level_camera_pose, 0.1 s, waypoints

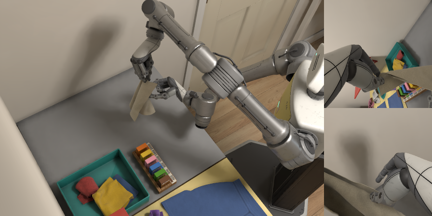R 30 1307 885, -96 21 -16, -17 0 99, 15, tips 15 28 134, 16 73 135, 7 47 80, -11 44 71. L 9 1144 829, 24 84 -49, 79 12 60, 0, tips 18 -45 133, 18 -58 134, 7 -49 67, -11 -46 60. Base. Camera 1504, 5 85 52, 100 -6 0
R508827471404521484483500599015t500500500i500500500m500500500r500500500 L502786457524584451579512560000t500500500i500500500m500500500r500500500 B500500500

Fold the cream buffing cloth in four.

Ri499500500 Lt501487495i502514494r500501501
